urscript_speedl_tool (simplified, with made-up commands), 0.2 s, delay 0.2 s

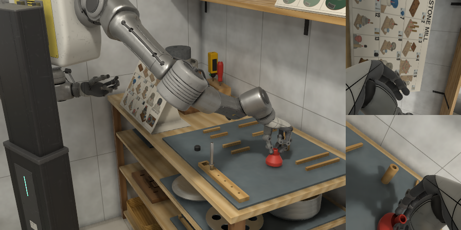R 337 652 1263, -1 100 0, 91 0 42, 15, tips 16 34 134, 26 63 135, 6 68 136, -11 44 65. L -275 487 1637, 77 -49 -40, -63 -53 -57, 32, tips 15 -27 134, 26 -75 135, 7 -75 135, -11 -44 71. Base. Camera 1520, -1 37 93, 100 3 0

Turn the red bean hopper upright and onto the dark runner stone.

right: speedl(in_tool([0.186, 0.001, -0.142, 0.14, 0.51, 0.07]), a=5)
right: rq_move(254)
right: set_thumb([0.000, 0.000, 0.000])
right: set_index([0.000, 0.000, 0.000])
right: set_middle([0.000, 0.000, 0.000])
right: set_ring([0.000, 0.001, -0.009])
left: speedl(in_tool([0.172, -0.105, 0.097, -0.18, -0.39, 0.41]), a=5)
left: rq_move(99)
left: set_thumb([-0.005, 0.035, 0.000])
left: set_index([0.000, -0.032, 0.000])
left: set_middle([0.000, -0.035, 0.000])
left: set_ring([0.000, 0.000, 0.000])
set_base([0.000, 0.000, 0.00])
